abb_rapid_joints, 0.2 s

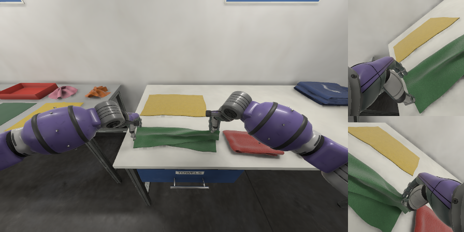R joints 84 45 -59 102 43 -81 52, 570 -187 872, -10 0 -99, 99 -6 -10, 0, tips 17 42 123, 21 58 125, 4 56 124, -13 52 122. L joints 94 51 -77 106 42 -65 58, 572 184 861, 2 0 -100, -100 5 -2, 62, tips 15 -8 125, 21 -85 126, 4 -85 125, -12 -86 122. Torso joints 399. Base. Head 0 40. Camera 182 0 1288, 76 0 -65, 0 -100 0
T_ROB_R: MoveAbsJ [84.2,44.8,-58.7,102.4,43.1,-80.6,52.0], vmax, fine, tool0;
T_ROB_R: g_MoveTo 0.1;
T_ROB_R: Set_thumb [16.9,41.5,122.7];
T_ROB_R: Set_index [21.4,57.8,125.1];
T_ROB_R: Set_middle [4.3,55.5,124.2];
T_ROB_R: Set_ring [-12.5,52.4,122.0];
T_ROB_L: MoveAbsJ [93.5,51.5,-77.0,106.2,41.7,-64.6,58.1], vmax, fine, tool0;
T_ROB_L: g_MoveTo 61.9;
T_ROB_L: Set_thumb [14.7,-8.3,124.6];
T_ROB_L: Set_index [21.1,-85.4,125.6];
T_ROB_L: Set_middle [4.0,-85.2,125.3];
T_ROB_L: Set_ring [-12.5,-86.0,121.7];
Set_torso [399.0];
Set_base [0.0,0.0,0.0];
Set_head [0.1,40.2];

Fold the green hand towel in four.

T_ROB_R: MoveAbsJ [83.8,44.4,-59.0,101.4,42.7,-79.8,51.8], vmax, fine, tool0;
T_ROB_R: g_MoveTo 0.0;
T_ROB_R: Set_thumb [16.8,52.8,118.5];
T_ROB_R: Set_index [20.5,48.8,121.9];
T_ROB_R: Set_middle [4.4,52.8,123.0];
T_ROB_R: Set_ring [-12.6,52.3,122.0];
T_ROB_L: MoveAbsJ [96.9,53.4,-77.8,108.2,44.8,-65.8,57.6], vmax, fine, tool0;
T_ROB_L: g_MoveTo 62.4;
T_ROB_L: Set_thumb [14.8,-8.0,124.6];
T_ROB_L: Set_index [21.1,-85.6,125.6];
T_ROB_L: Set_middle [4.0,-85.4,125.3];
T_ROB_L: Set_ring [-12.4,-86.2,121.7];
Set_torso [398.0];
Set_base [0.0,-0.1,0.0];
